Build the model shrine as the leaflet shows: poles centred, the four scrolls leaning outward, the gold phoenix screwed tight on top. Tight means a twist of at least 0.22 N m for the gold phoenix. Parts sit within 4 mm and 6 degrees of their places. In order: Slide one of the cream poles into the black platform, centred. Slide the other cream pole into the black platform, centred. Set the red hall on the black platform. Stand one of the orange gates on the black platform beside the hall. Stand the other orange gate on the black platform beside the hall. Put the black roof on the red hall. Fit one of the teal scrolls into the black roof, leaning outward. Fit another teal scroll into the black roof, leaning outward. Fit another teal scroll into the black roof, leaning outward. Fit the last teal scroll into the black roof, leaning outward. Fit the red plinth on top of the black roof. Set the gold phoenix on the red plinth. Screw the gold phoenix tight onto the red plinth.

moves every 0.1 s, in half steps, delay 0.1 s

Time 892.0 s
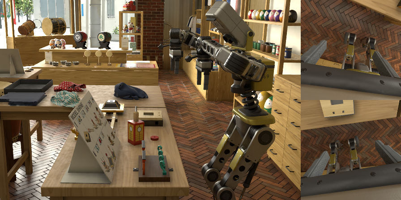C514 R535586769500600500486500599110e557542837 L565591690500600500486500599110e589551624

hold
R500494500 L500494500
R500482500e500482500 L500482500e500482500
R500468500e500466500 L500470500e500468500
R500468500e500464500 L500468500e500464500
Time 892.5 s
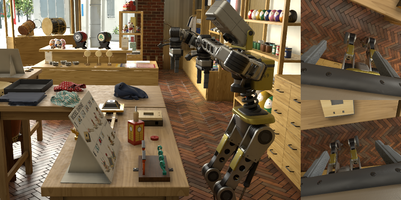C514 R535582769500600500486500599110e557538837 L565587690500600500486500599110e589548624

R500480500e500478500 L500480500e500478500
R500494500
hold
hold
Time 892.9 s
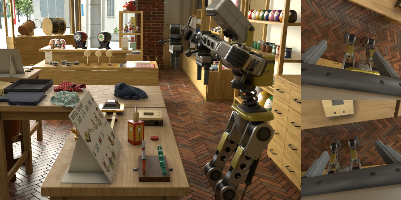C514 R535580769500600500486500599110e557535837 L565585690500600500486500599110e589545624

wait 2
L499500502
L493500502500504503500
L487502502502506507500
L480502504505510510500e505498497
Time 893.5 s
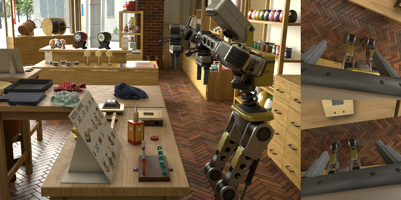C514 R535580769500600500486500599110e557535837 L564585690498600501488499599110e589545624

L474502506505514512500e507496495
L465502507506516518500e506498500
L458500509505520522500e508500494
L451498508505526525500e508498497
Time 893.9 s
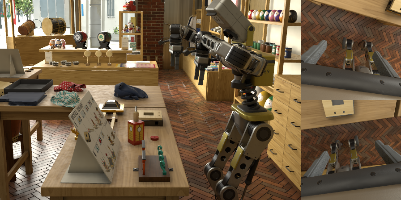C514 R535580769500600500486500599110e557535837 L557585692488599505499495600110e591545623

L445496508504530530500e511494496
L440492509500532534500e510496495
L435486508497536537500e508502494
L431482507493542542500e511500493
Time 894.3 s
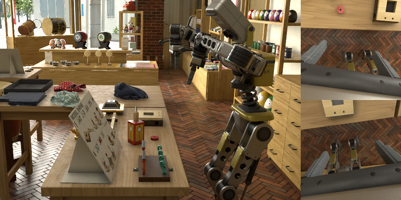C514 R535580769500600500486500599110e557535837 L547584693471595510519495598110e592544623

L428476504489544546500e515498492
L428468504484548552500e516496493
L428460504477550554500e515498492
L432454505472552557500e515496495
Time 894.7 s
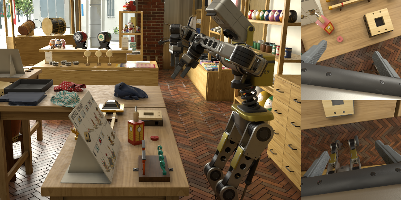C514 R535580769500600500486500599110e557535837 L530578695442579519552519583110e595544621

L435450505464554561500e516498493
L442444506455554564500e516502490
L451440508450554568500e518502492
L461438512443554570500e518502492
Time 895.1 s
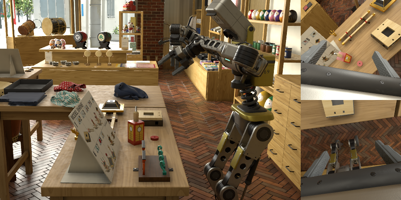C514 R535580769500600500486500599110e557535837 L518569696422558526561559553110e597543620

L473440513436552572500e518502492
L484442518430550572500e518500492
L496450520425548575500e519500493
L506456524421548577500
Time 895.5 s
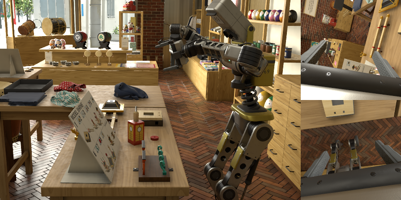C514 R535580769500600500486500599110e557535837 L511554700412525541522597488110e602543618

L518466528420546579500
L528476529418544580500
L538486535416544583500
L552490544415550587500
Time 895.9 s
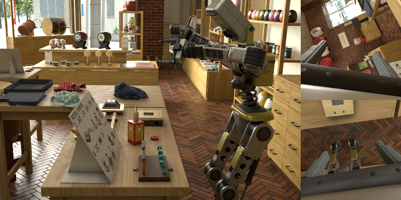C514 R535580769500600500486500599110e557535837 L515548705419507559465574443110e605544617

L568494553415556587500
L578506554418560583500
L580524545419560576500
L574546527419558570500
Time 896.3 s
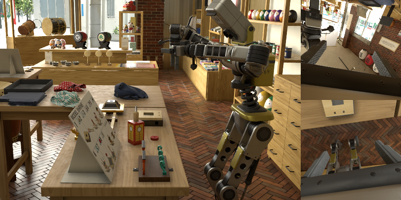C514 R535580769500600500486500599110e557535837 L529547715445507583417495445110e608542616

L566562503421556564500
L552574482422554557500
L541576461422550551500
L530574444423546544500
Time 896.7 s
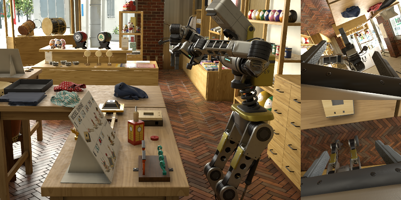C514 R535580769500600500486500599110e557535837 L544562715473544586426433511110e610537618

L519570429423542537500
L509562418426538531500e506478508
L503550410431534525500e509478508
L499536409435530521500
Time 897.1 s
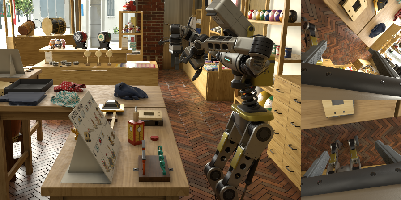C514 R535580769500600500486500599110e557535837 L547575702479575562453436561110e612534618

L496526410440526515500
L496516412446520511500
L495508420451516508500
L496502428458514506500
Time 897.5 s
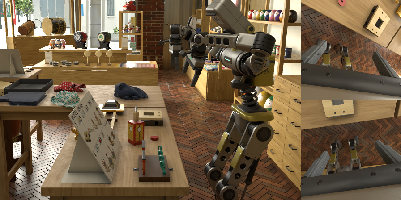C514 R535580769500600500486500599110e557535837 L546581680477594525477470592110e614531619

L498498438462510504500
L497494448469508502500e506486505
L498494459477506502500
L498496472483504501500
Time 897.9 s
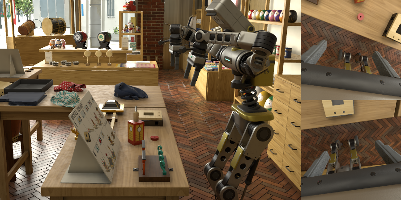C514 R535580769500600500486500599110e557535837 L546580667475597502485494599110e615529620

L499498483
L501498493496500499500
hold
hold
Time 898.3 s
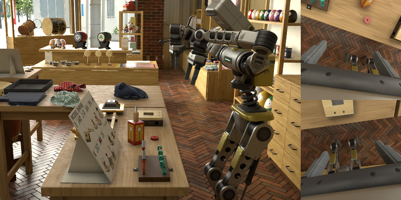C514 R535580769500600500486500599110e557535837 L545580664475597496486500599110e615529620

L501496498502508501500
L502494494502520501500e505530485
L506500487500536500500e508550475
L508508481500544500500e512560474
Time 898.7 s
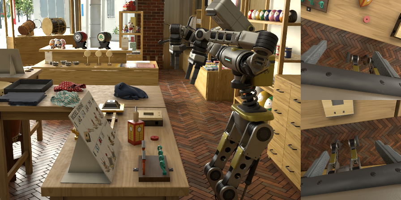C514 R535580769500600500486500599110e557535837 L546579664474597499493500600110e616531619

L509504484500536500500e511546481
L505498491500524500500e506526490
L501496498500512500500
hold
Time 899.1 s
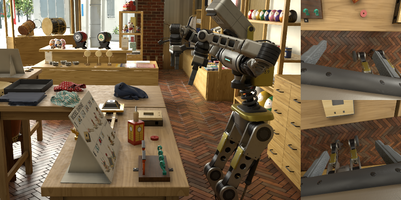C514 R535580769500600500486500599110e557535837 L547579660475597506520500598110e618541615

L500500500
hold
B501500499
B509500493
B524500482
B540499470
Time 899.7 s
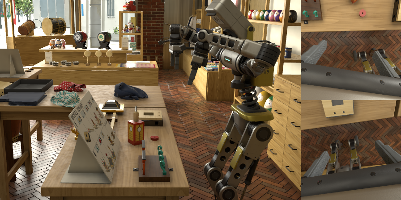C514 R534580770500600500487500599110e555535838 L545579661474597506522500598110e610541614

B550498462
R496502502 B553498460
B548498464
B536499472
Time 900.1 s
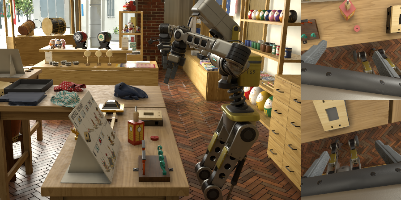C514 R516580779500600500498500600110e545535844 L514579670476597509532500595110e575541616

B520500484
B510500497
B515500508
B529500516
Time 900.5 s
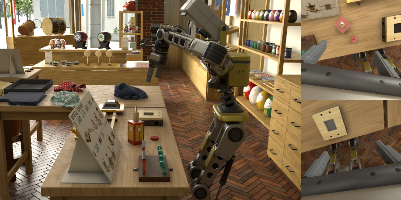C514 R509580782500600500502500600110e539535846 L504579673476597510536500593110e565541617

B540501519
B540501518
B528500513
B512500505
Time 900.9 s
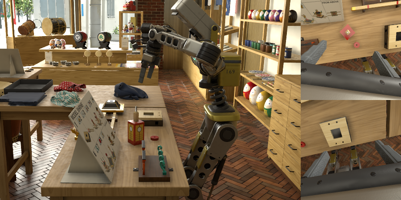C514 R492580778500600500497500600110e522535843 L492579669476597509531499595110e557541615

hold
hold
hold
hold
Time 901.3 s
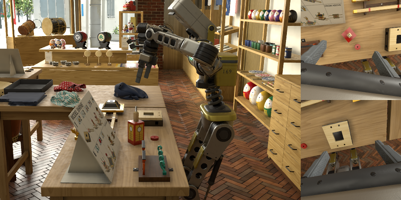C514 R490580777500600500497500600110e518535842 L490579668476597508531500595110e555541615

hold
hold
R487504497500506500460 L500496500
R472512492500516497460 L501494498
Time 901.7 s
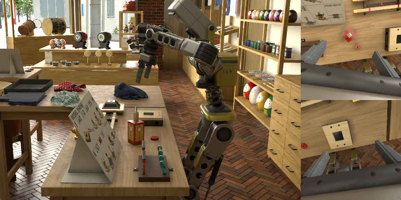C514 R489580777500600500498500600106e518535842 L490579668476597508531500595110e555541615

R454538489500530494460 L500498500
R439562485498542493467 L498504499
R431574483497550492500
R432576481497554492500
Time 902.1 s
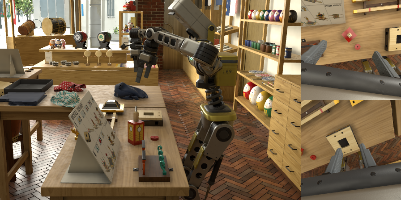C514 R477591774505600498526500596042e511540836 L490579668476597508531500595110e555541615

R432576481494558492500e468530467
R432576481494562492500e469532466
R430576480494564492500e470536464
R430576480492566493500
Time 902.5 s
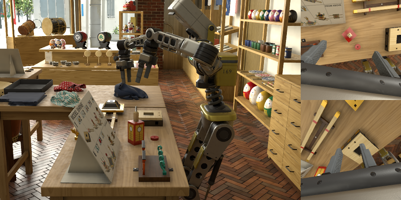C514 R462608770510599491566500575042e504547829 L490579668476597508531500595110e555541615

R429574479491564495500
R429574479491562495500
R427574477491560495500
R427574477491558498500
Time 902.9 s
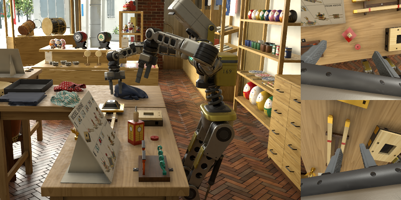C514 R447624765508598481592500538042e499558819 L490579668476597508531500595110e555541615

R433572480493550499500
R442566482494542500500
R458550485494530500500
R476534488496520502500
